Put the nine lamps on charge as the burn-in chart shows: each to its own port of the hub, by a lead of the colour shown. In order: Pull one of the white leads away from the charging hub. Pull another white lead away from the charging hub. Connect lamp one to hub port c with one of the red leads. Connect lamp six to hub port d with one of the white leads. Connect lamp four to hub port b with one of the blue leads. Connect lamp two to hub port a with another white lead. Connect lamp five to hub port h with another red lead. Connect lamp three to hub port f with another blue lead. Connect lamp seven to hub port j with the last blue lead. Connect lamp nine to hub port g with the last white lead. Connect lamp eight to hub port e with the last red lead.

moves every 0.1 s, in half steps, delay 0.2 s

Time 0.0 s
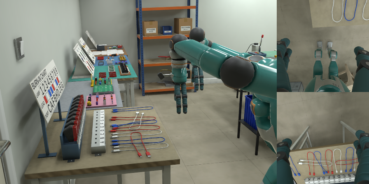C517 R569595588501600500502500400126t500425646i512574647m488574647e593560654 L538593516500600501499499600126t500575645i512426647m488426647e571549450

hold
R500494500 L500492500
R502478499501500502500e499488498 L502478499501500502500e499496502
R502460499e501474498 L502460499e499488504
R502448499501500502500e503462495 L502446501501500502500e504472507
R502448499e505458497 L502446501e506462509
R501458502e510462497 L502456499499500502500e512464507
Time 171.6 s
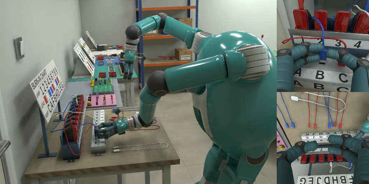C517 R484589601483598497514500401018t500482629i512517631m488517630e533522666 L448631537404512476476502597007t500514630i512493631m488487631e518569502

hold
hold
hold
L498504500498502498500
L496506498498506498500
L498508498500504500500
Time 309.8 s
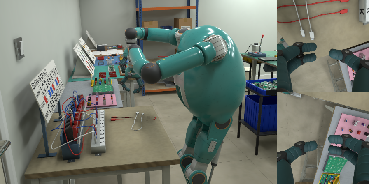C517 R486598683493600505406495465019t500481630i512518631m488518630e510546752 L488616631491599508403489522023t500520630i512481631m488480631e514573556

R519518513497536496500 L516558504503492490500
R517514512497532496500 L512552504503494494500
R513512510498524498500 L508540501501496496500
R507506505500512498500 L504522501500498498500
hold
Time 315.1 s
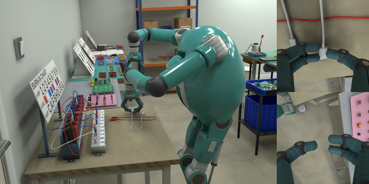C517 R493604687500600502400500510019t500481630i512518631m488518630e515548757 L486643631501599512401500512010t500514629i512487630m488487631e519588557

R508530443e459522456 L447458461500488500500t500491494i500508496m500508495
R511542419 L441466456500476500500t500492495i500507497m500508496
R515554399 L436472451498460500500
R517560385 L434476451498450500500
R518562379 L443484458500452500500
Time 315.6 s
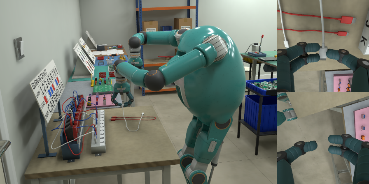C517 R495612672500600502400500510019t500481630i512518631m488518630e506553748 L473631621500599512400500498010t500515629i512487630m488488630e517580553

R518564377 L456490466500460502500
R517562383 L476494481500478502500
R516556391
R514546409 L498500500
R511536431e499518433
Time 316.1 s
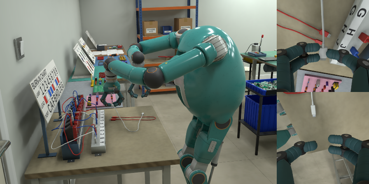C517 R500629640500600502400500510019t500481630i512518631m488518630e494568716 L461627612496599511406500465011t500515629i512487630m488488631e516576552

R507520463 L500500502500500500500
R501506490
hold
hold
R500500500
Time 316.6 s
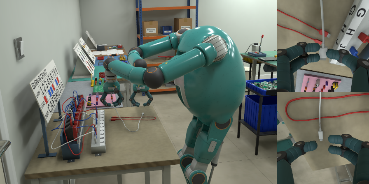C517 R502635627500600502400500510019t500481630i512518631m488518630e494573701 L461627612496599511406500465011t500515629i512487630m488488631e516576552

R500504498
R504522499
R506542497
R506550497
R506546497
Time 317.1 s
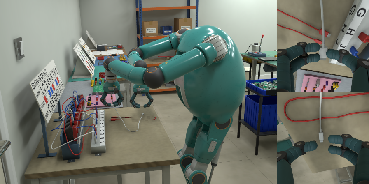C517 R502639627500600501400500510019t500481630i512518631m488518630e494575701 L461627612496599511406500465011t500515629i512487630m488488631e516576552

R504534499
R500524500
R500516500
R500510500
R500508500502502500500
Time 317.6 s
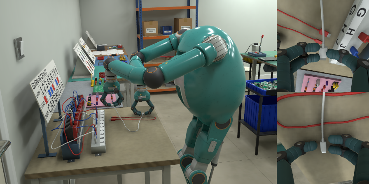C517 R503648626500600501400500510019t500481630i512518631m488518630e496581700 L461627612496599511406500465011t500515629i512487630m488488631e516576552

Rt500500501
R500506500i500500501
hold
Rt500504501i500497501m500496501
R500506500500500500500i500496501
Rt500504501i500496501m500495501
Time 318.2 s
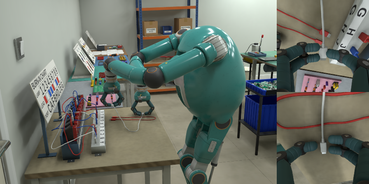C517 R503649626500600502401500511019t500482629i512517630m488518630e496581699 L461627612496599511406500465011t500515629i512487630m488488631e516576552

Rt500503500i500495500m500495500
Rt500503500i500495500m500495500
Ri500495500m500498500
Rt500498501i500496501m500501501
Rt500501500i500499500m500498500
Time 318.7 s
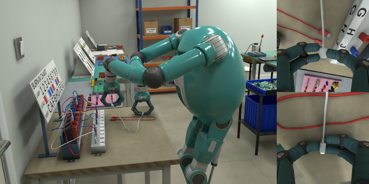C517 R503649626500600501401500511008t500486629i512512630m488512630e496581699 L461627612496599511406500465011t500515629i512487630m488488631e516576552

Rt500506496i500495497m500494497 Lt500492496i500508496
Rt500512493i500492495m500490495
Rt500513492i500490494m500489494
Rt500512493i500491495
Rt500512493m500488495
